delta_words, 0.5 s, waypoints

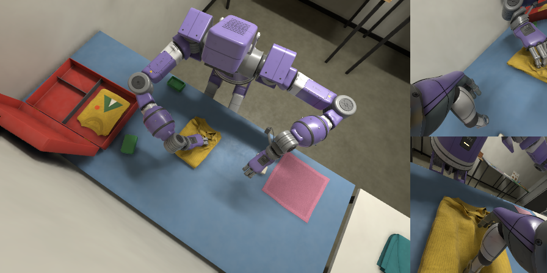R 23 1070 324, 0 100 0, 91 0 41, 96, tips 15 -12 123, 21 96 127, 4 106 125, -13 107 121. L 286 957 191, 0 100 -1, 76 0 65, 49, tips 15 -15 124, 21 -79 125, 4 -79 126, -13 -80 121. Base. Camera 1899, 7 94 32, 100 -8 0

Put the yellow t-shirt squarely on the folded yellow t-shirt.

R left 1 up 29 near 2 cw 4 tipleft 1t500500501i500509498m500500499r500499500 L left 33 down 4 away 4 ccw 1 open 11t500506500i500494500m500496500r500494500 B500500500
